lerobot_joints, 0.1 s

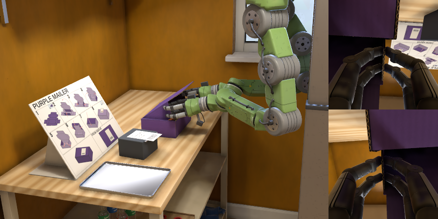R joints -19 -34 9 117 123 29 136, 488 -140 115, 97 0 -24, 1 100 3, 0, tips 18 -7 146, 18 6 146, -18 6 146, -18 -6 146. L joints -39 -25 4 117 103 53 144, 484 72 117, 97 3 -25, -4 100 -3, 0, tips 18 7 145, 18 -6 145, -18 -6 146, -18 6 145. Torso joints 721. Base. Camera -104 1612 656, 35 -89 -31, -93 -35 -4
{"right_j1.pos": -19.4, "right_j2.pos": -34.3, "right_j3.pos": 9.4, "right_j4.pos": 117.1, "right_j5.pos": 123.2, "right_j6.pos": 29.1, "right_j7.pos": 135.9, "right_grip.pos": 0, "right_thumb_x.pos": 18.3, "right_thumb_y.pos": -7.0, "right_thumb_z.pos": 145.9, "right_index_x.pos": 18.4, "right_index_y.pos": 5.5, "right_index_z.pos": 146.0, "right_middle_x.pos": -18.4, "right_middle_y.pos": 6.4, "right_middle_z.pos": 145.9, "right_ring_x.pos": -18.4, "right_ring_y.pos": -6.3, "right_ring_z.pos": 145.9, "left_j1.pos": -39.5, "left_j2.pos": -25.3, "left_j3.pos": 4.0, "left_j4.pos": 117.0, "left_j5.pos": 102.6, "left_j6.pos": 52.9, "left_j7.pos": 144.5, "left_grip.pos": 0, "left_thumb_x.pos": 18.3, "left_thumb_y.pos": 7.0, "left_thumb_z.pos": 145.4, "left_index_x.pos": 18.4, "left_index_y.pos": -5.6, "left_index_z.pos": 145.3, "left_middle_x.pos": -18.4, "left_middle_y.pos": -6.3, "left_middle_z.pos": 145.7, "left_ring_x.pos": -18.4, "left_ring_y.pos": 6.3, "left_ring_z.pos": 145.4, "t1.pos": 721.3, "forward.pos": 0.0, "left.pos": 0.0, "turn_left.pos": 0.0}

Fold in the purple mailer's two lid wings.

{"right_j1.pos": -19.4, "right_j2.pos": -34.2, "right_j3.pos": 9.3, "right_j4.pos": 117.0, "right_j5.pos": 123.0, "right_j6.pos": 29.1, "right_j7.pos": 136.1, "right_grip.pos": 0, "right_thumb_x.pos": 18.4, "right_thumb_y.pos": 13.4, "right_thumb_z.pos": 134.5, "right_index_x.pos": 18.4, "right_index_y.pos": -23.5, "right_index_z.pos": 127.0, "right_middle_x.pos": -18.4, "right_middle_y.pos": -23.0, "right_middle_z.pos": 127.5, "right_ring_x.pos": -18.4, "right_ring_y.pos": 20.8, "right_ring_z.pos": 128.7, "left_j1.pos": -39.3, "left_j2.pos": -25.2, "left_j3.pos": 3.9, "left_j4.pos": 116.8, "left_j5.pos": 102.7, "left_j6.pos": 52.7, "left_j7.pos": 144.6, "left_grip.pos": 0, "left_thumb_x.pos": 18.5, "left_thumb_y.pos": -13.4, "left_thumb_z.pos": 133.9, "left_index_x.pos": 18.4, "left_index_y.pos": 21.9, "left_index_z.pos": 127.9, "left_middle_x.pos": -18.4, "left_middle_y.pos": 22.9, "left_middle_z.pos": 127.0, "left_ring_x.pos": -18.4, "left_ring_y.pos": -21.1, "left_ring_z.pos": 128.3, "t1.pos": 721.3, "forward.pos": -0.1, "left.pos": -0.1, "turn_left.pos": 0.0}
